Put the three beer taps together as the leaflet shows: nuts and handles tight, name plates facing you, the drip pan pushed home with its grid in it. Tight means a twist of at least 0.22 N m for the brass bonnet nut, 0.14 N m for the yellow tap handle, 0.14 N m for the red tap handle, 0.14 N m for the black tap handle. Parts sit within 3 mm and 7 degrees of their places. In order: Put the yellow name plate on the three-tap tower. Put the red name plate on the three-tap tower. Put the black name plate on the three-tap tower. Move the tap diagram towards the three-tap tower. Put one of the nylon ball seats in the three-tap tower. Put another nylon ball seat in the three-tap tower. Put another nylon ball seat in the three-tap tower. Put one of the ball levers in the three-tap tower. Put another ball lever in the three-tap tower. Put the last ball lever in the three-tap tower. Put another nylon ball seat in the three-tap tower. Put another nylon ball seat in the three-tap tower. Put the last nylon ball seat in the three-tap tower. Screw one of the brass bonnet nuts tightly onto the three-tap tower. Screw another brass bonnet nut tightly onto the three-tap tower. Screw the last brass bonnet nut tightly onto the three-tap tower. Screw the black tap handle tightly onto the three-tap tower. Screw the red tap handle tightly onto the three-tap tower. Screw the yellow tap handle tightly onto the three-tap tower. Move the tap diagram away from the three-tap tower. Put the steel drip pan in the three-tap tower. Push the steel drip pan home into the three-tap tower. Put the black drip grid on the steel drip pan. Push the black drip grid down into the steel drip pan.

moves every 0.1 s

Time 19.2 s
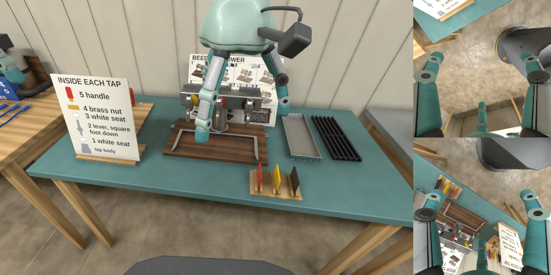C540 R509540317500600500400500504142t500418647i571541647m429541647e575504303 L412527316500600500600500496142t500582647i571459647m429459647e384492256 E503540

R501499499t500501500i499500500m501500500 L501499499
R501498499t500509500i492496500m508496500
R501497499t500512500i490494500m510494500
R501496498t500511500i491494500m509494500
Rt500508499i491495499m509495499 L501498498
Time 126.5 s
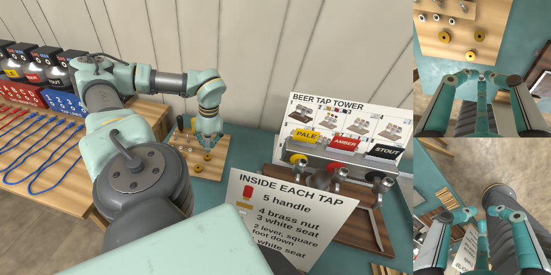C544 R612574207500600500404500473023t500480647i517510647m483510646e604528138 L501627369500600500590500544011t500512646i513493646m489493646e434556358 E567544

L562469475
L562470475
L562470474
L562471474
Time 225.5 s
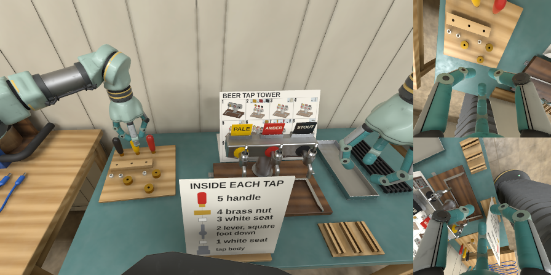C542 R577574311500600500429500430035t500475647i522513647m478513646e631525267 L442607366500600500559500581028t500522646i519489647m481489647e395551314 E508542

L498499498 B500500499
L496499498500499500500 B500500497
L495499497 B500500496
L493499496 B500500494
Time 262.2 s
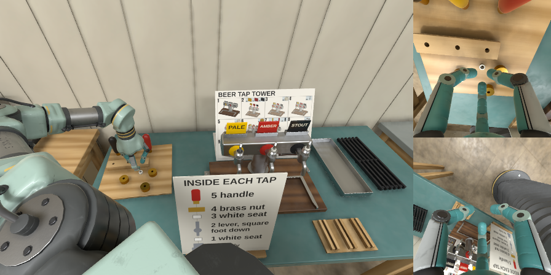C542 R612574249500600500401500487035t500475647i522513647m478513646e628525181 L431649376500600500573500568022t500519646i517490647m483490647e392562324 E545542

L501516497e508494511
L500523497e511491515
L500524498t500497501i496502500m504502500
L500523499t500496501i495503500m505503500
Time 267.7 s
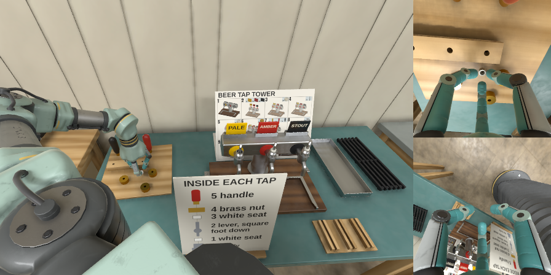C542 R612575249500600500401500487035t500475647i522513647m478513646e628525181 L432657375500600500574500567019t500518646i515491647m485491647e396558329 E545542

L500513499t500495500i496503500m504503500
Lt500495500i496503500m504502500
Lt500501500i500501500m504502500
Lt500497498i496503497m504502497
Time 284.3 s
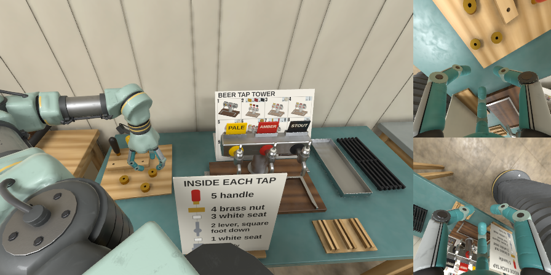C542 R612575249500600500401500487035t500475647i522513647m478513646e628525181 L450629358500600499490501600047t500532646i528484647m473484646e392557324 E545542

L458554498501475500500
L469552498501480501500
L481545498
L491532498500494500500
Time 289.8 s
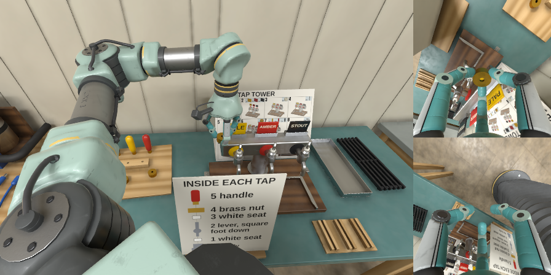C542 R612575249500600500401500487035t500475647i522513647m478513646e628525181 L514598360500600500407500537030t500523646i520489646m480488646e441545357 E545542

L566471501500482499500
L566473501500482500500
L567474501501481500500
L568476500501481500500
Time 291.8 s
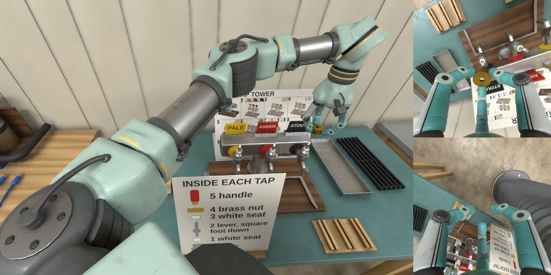C542 R611575249500600500401500487035t500475647i522513647m478513646e627525181 L580592362500600500402500478030t500523646i520489646m480488646e512541346 E545542

L497509500
L498518500
L498524500
L498526499
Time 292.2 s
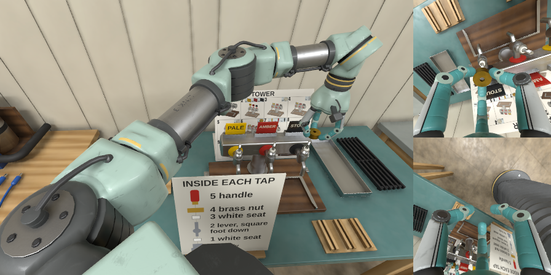C542 R611575249500600500401500487035t500475647i522513647m478513646e627525181 L580597363500600500402500478029t500523647i521490646m481489645e511544346 E545542

L498523499i490506496m508505497
L498519498
L498516499
L498514499
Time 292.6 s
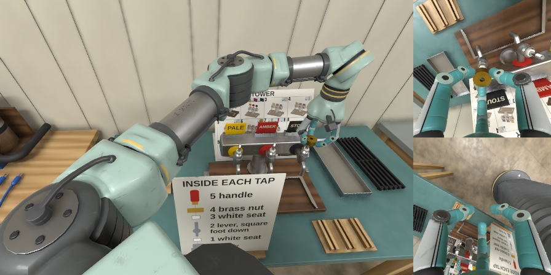C542 R611575249500600500401500487035t500475647i522513647m478513646e627525181 L580604362500600500402500478030t500523646i520489646m480489646e511548347 E545542

hold
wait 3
L498499499
hold
L498502499
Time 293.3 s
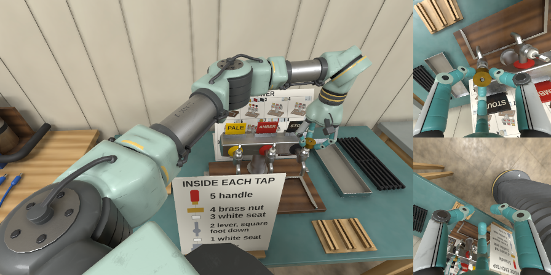C542 R611575249500600500401500487035t500475647i522513647m478513646e627525181 L580606362500600500402500478030t500523646i520489646m480489646e511550347 E545542

L498508500
L498512500
L498515500
L498512500500512500500
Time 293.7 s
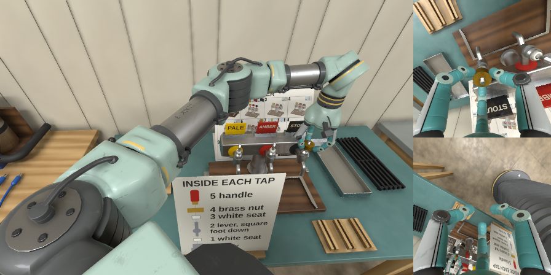C542 R611575249500600500401500487035t500475647i522513647m478513646e627525181 L580609363500600500402500478030t500523646i520489646m480489646e511552348 E545542

L499508499500533500500
L499503499500554500500
L499499499500567499500
L498499499500572499500
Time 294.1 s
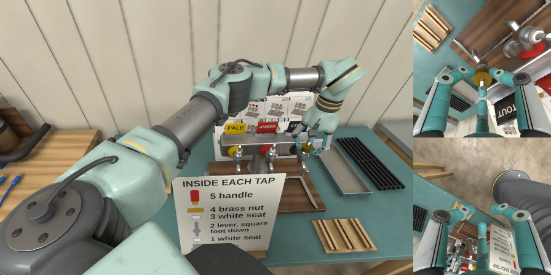C542 R611575249500600500401500487035t500475647i522513647m478513646e627525181 L580612363500600500403500523029t500523646i519489646m479490646e511552348 E545542

L498499499500574500500
L499499499500574500500i493507496m510504496
L499499499500574500500
L499499499500574500500
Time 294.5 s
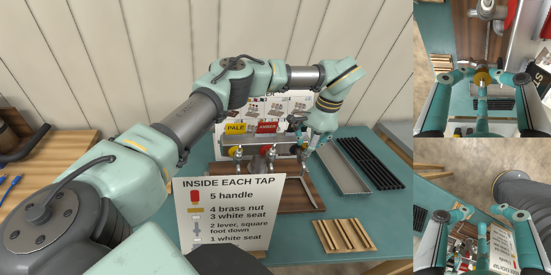C542 R611575249500600500401500487035t500475647i522513647m478513646e627525181 L580612363500600500449500586029t500523646i520489646m480489646e511549347 E545542

L499499499500575500500
L498499499500575500500
L498499499500575500500
L499499499500574500500
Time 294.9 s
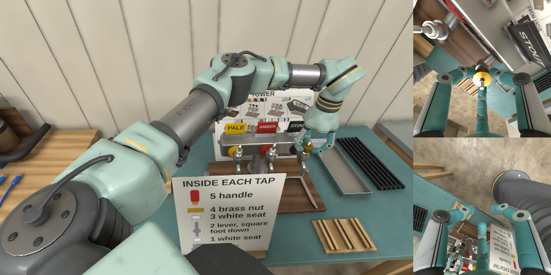C542 R611575249500600500401500487035t500475647i522513647m478513646e627525181 L580612363500600500517500598029t500523646i520490646m480489646e511547347 E545542

L499499499500574500500
L499499499500574500500
L498498499500574500500
L498498499500574500500i490506496m508505497
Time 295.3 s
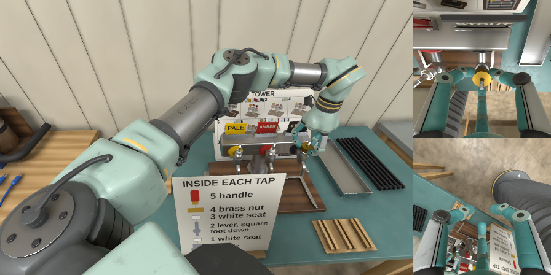C542 R611575249500600500401500487035t500475647i522513647m478513646e628525181 L580612363500600500588500547030t500523646i521490646m481489646e511545347 E545542

L499498499500575500500
L499499499499575500500
L499499499500575500500
L498498499500574500500
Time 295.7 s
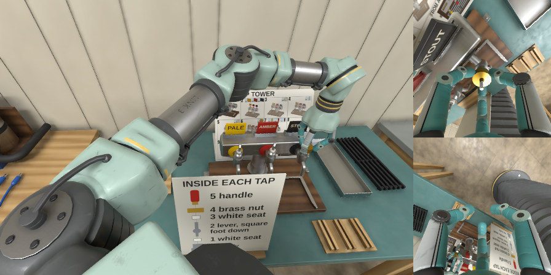C542 R611575249500600500401500487035t500475647i522513647m478513646e627525181 L580612362500600500595500469029t500522646i520489646m480489646e512543346 E545542

L498498499500574500500
L498498499500574500500
L499499499500574500500
L498498499500574500500
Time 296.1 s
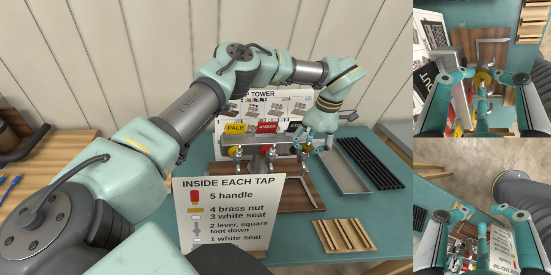C542 R611575249500600500401500487035t500475647i522513647m478513646e627525181 L580612362500600500552500415029t500522646i520488646m480489646e511542346 E545542

L498498499500574500500i492508496m510505495
L498498499500575500500
L499498499500575500500
L499498499500563500500
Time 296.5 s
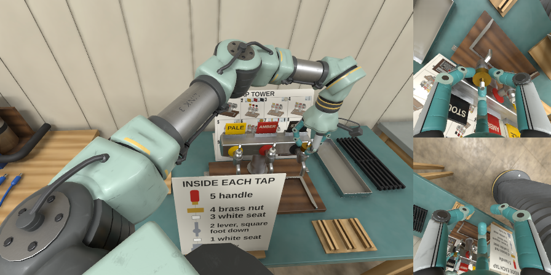C542 R611575249500600500401500487035t500475647i522513647m478513646e627525181 L580612362500600500465500406029t500522646i520489646m480489646e512541346 E545542

L499498499500541500500
hold
hold
hold
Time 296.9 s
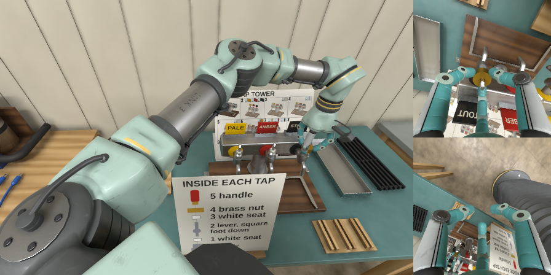C542 R611575249500600500401500487035t500475647i522513647m478513646e627525181 L580612363500600500434500425029t500523646i520489646m480489646e512540346 E545542

hold
L498498499500503500500t500494498i494505497m507504497
L498498499500502500500t500498499i498502499m503501499
L498498499500483500500t500501500i501500500m499500500
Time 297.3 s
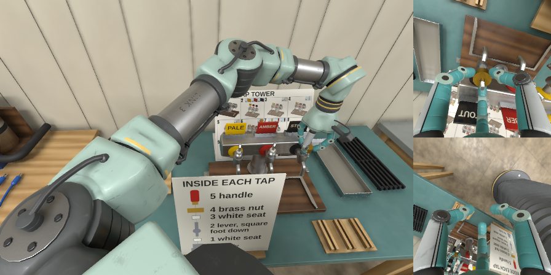C542 R611575249500600500401500487035t500475647i522513647m478513646e627525181 L580612363500600500433500426031t500523647i520489647m479489646e512540346 E545542

L498498500500458500500t500502500i502499500m498499500
L498499500500438500500t500503500i503499500m497498500
L498499500500428500500t500503500i503498500
L498499499500425499500m499499500
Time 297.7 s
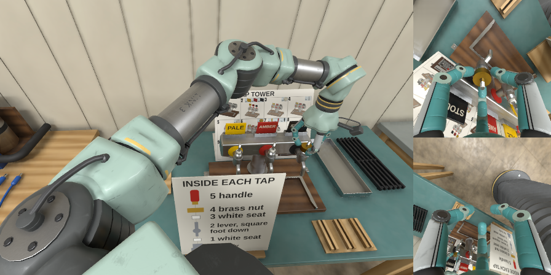C542 R611575249500600500401500487035t500475647i522513647m478513646e627525181 L580612363499600500489500401037t500527647i523487647m476487646e512541346 E545542

L499499499500424499500t500502500i502498500
L498499499500424500500m499499500e502509500
L498499500500424500500
L498499500500424500500
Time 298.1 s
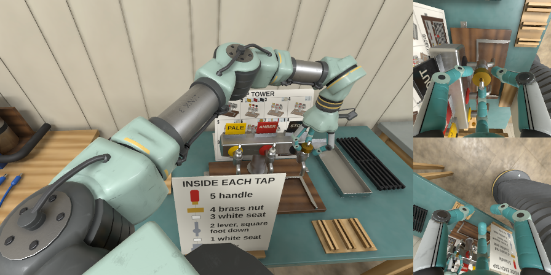C542 R611575249500600500401500487035t500475647i522513647m478513646e627525181 L580612363500600500566500425040t500528647i525486647m476486646e512542346 E545542

L498499500500424500500
L498499499500423500500
L498499499500423500500
L498499499500424500500
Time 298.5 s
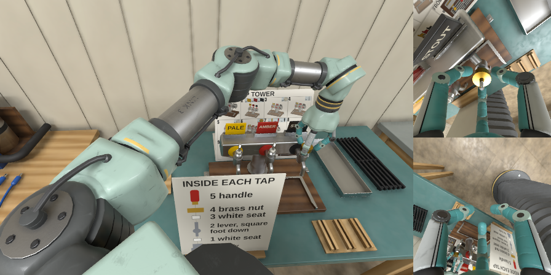C542 R611575249500600500401500487035t500475647i522513647m478513646e627525181 L580612363500600500599500488041t500528647i525486647m475486646e511544347 E545542

L498499499500424500500
L498499500500424500500
L498499500500424500500
L498499499500424500500
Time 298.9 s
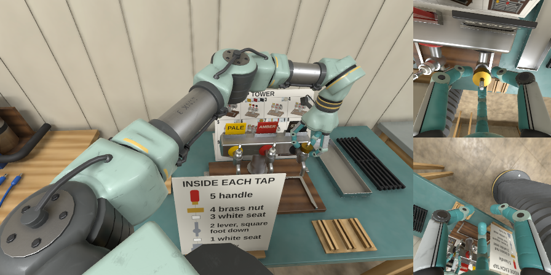C542 R611575249500600500401500487035t500475647i522513647m478513646e627525181 L580612363500600500569500572041t500528647i525486647m475486646e511545347 E545542

L498499499500424500500
L499498499500424500500
L498499500500424500500
L498499499500423500500
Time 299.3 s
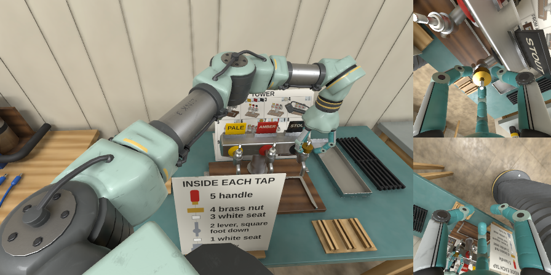C542 R611575249500600500401500487035t500475647i522513647m478513646e627525181 L580612363500600500504500600041t500528647i525486647m475486646e511547347 E545542

L498499499500423500500t500496500i496502500m503502500e504511499
L498499499500423500500t500495500m504502500
L498498500500424500500t500495500i495503500
L498499500500424500500t500495500i495503500m504502500
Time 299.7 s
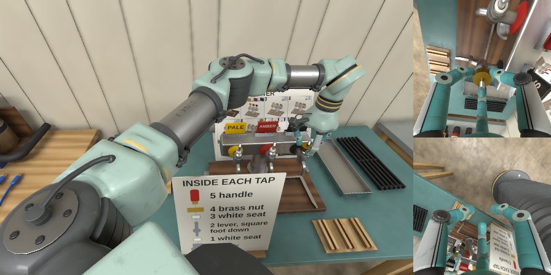C542 R611574249500600500401500487035t500475647i522513647m478513646e627525181 L580611363500600500422500562033t500524647i521488647m479487646e510549348 E545542

L499499499500424500500t500500499i495503500m504502500
L499499499500424500500t500498499i498501499m500501500
L499498499500431500500t500495498i494503497m504503498
L498499500500469500500t500491497i490504495m507506496
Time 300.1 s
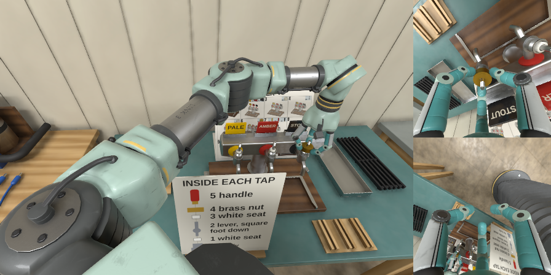C542 R611574249500600500401500487035t500475647i522513647m478513646e627525181 L580611363500600500401500488031t500524647i520490647m480488646e511551348 E545542

L498499500500514500500t500490497i489505495m510507496
L498498500500551500500t500493498i492503497m506505497
L498498500500568500500t500494498i493504497
L499498500500574499500m507504497
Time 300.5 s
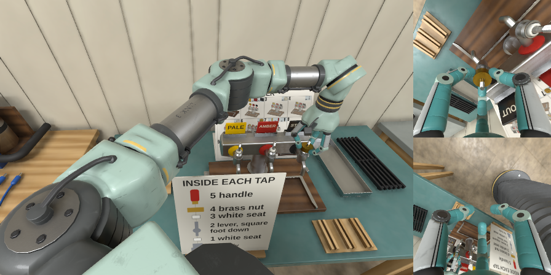C542 R611574249500600500401500487035t500475647i522513647m478513646e627525181 L580611363500600500403500525030t500523647i519489646m480489646e511550348 E545542

L499498500500575499500t500493497i492505496m508504496
L499498500500575499500t500492497i491506496m509505496
L499498500500575500500t500491497m509505496
L499498499500576500500
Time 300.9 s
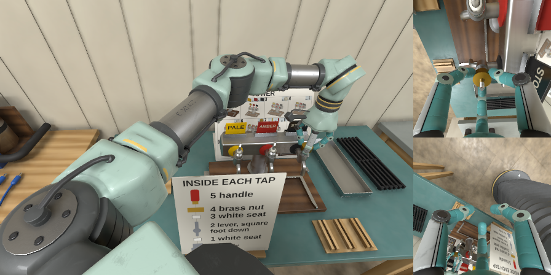C542 R612574249500600500401500487035t500475647i522513647m478513646e627525181 L580612363500600500460500592029t500522647i519489647m480488646e511548347 E545542

L499498499500576500500m509506496
L499498499500576500500
L499498499500576500500
L499498499500576500500
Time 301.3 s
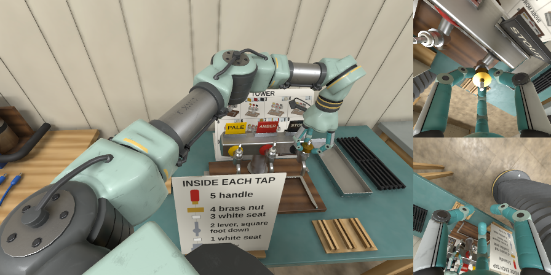C542 R611574249500600500401500487035t500475647i522513647m478513646e627525181 L580612363500600500531500595029t500522647i519489647m480488646e511546347 E545542

L499498499500576500500
L499498499500575500500
L499498499500575500500
L498498498500575499500i491507496
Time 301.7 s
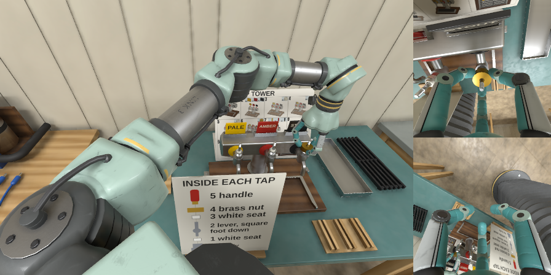C542 R611574249500600500401500487035t500475647i522513647m478513646e627525181 L580612363500600500594500533029t500522647i519488647m480488646e511544346 E545542

L498498498500576500500
L498498499499576500500
L498498499500576500500
L498498499500576500500
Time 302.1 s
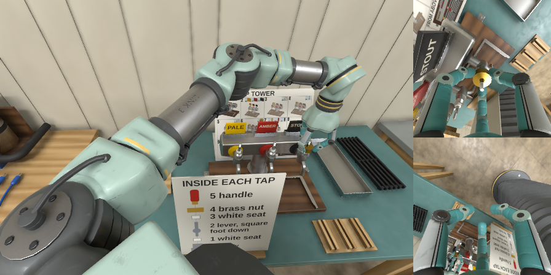C542 R611574249500600500401500487035t500475647i522513647m478513646e627525181 L580612363500600500588500453029t500522647i519489647m480488646e511542346 E545542

L498498499500576500500
L498499499500575500500
L498498499500575500500
L498498499500575500500
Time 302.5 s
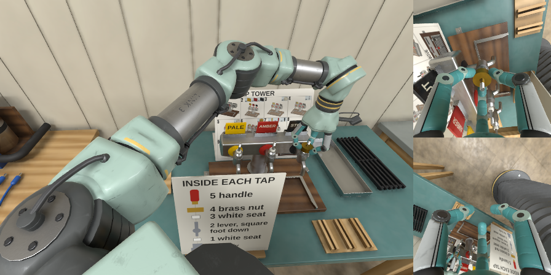C542 R611574249500600500401500487035t500475647i522513647m478513646e627525181 L580612363500600500526500403029t500522647i519489647m480488646e512541346 E545542

L498498499500576500500
L498498499500576500500
L498498500500572500500
L498498500500553500500
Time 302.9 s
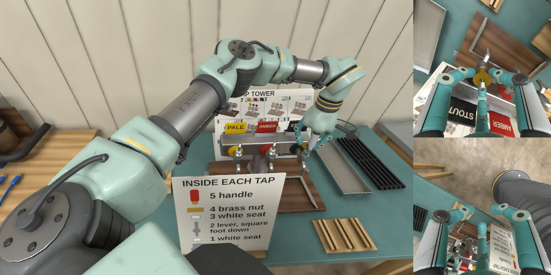C542 R611574249500600500401500487035t500475647i522513647m478513646e627525181 L580612363500600500448500414029t500522647i519489647m480488646e512540346 E545542

hold
L498498500500513500500t500493497i493507496m509504496
Lt500494497i495506497m507503497
hold
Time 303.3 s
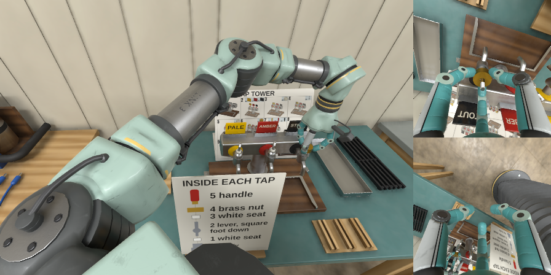C542 R611574249500600500401500487035t500475647i522513647m478513646e627525181 L580612363500600500434500425029t500523647i520489647m480488646e512540346 E545542

Li494505497
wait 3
L497498499
L496498500
hold
hold
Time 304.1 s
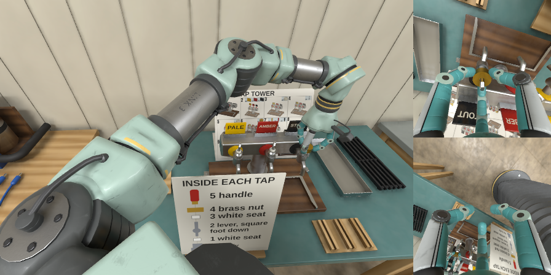C542 R611574249500600500401500487035t500475647i522513647m478513646e627525181 L580612363500600500434500425030t500523646i520489647m480488646e511540346 E545542

L497498500500503500500t500495498i493504497m505504498
L497498500500501500500t500498499i497502499m502502499
L497498500500482500500t500501500i501500500m499500500
L497498500500458500500t500502500i502499500m498499500
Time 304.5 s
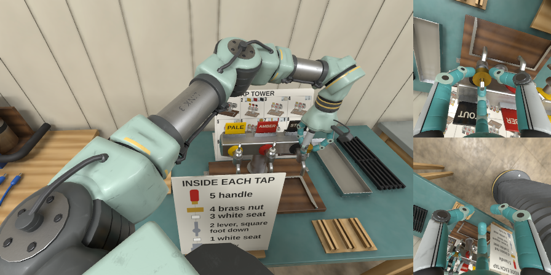C542 R611574249500600500401500487035t500475647i522513647m478513646e627525181 L580612363500600500435500424031t500523646i521489647m480487646e511540346 E545542

L497498500500438500500t500503500i502499500m497498500
L497499499500428500500t500503500i502498500m497498500
L498499499500425500500m498499500
L498499499500424500500e502508500
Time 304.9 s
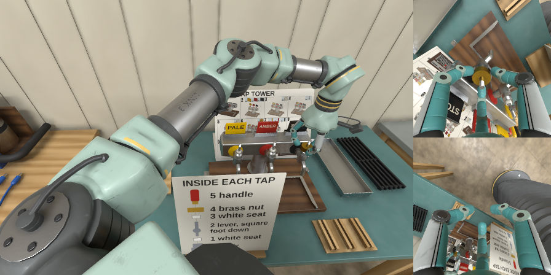C542 R611574249500600500401500487035t500475647i522513647m478513646e627525181 L579611363500600500500500400038t500527647i524488647m477486646e511541346 E545542

L499499499500424500500t500501500i501499500
L498499499500424500500i501499499m499500500
L498499499500424500500t500501500i500499499
L498499500500424500500
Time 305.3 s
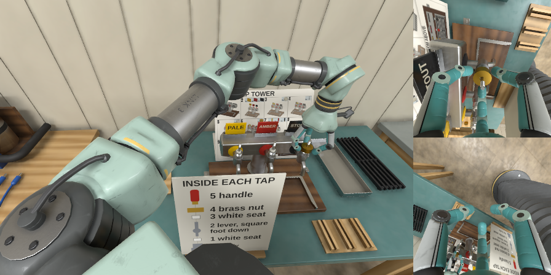C542 R611575249500600500401500487035t500475647i522513647m478513646e627525181 L579612363500600500573500432040t500528647i525487647m476486646e511542346 E545542

L498499500501424500500
L498499500501424500500
L498499499501424500500
L498499499500424500500
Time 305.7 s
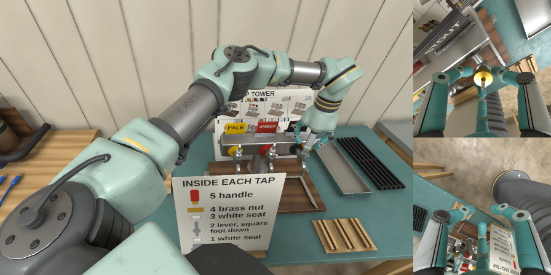C542 R611575249500600500401500487035t500475647i522513647m478513646e627525181 L579612363500600500600500498040t500528647i525486646m476486646e511544347 E545542

L499498499500424499500
L498499499500423500500
L498499499500423500500e502511500
L498499499500424500500
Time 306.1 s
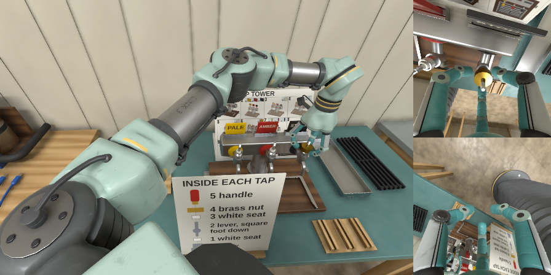C542 R611575249500600500401500487035t500475647i522513647m478513646e627525181 L579612363500600500561500579040t500528647i525486646m476486646e510545347 E545542

L498499500500424500500
L498499500500424500500
L498499499500424500500
L499498499500424500500t500496500i497501500m503502500
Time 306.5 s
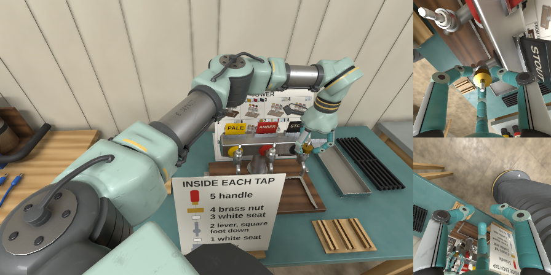C542 R611575249500600500401500487035t500475647i522513647m478513646e627526181 L579612363500600500483500599040t500528647i525486646m476486646e510548348 E545542

L498498499500424500500t500495500i496502500
L498499499500424500500t500495500m503502500
L498499500500423500500t500495500i496502500m504502500
L498499500500423500500t500495500i496502500m499500500
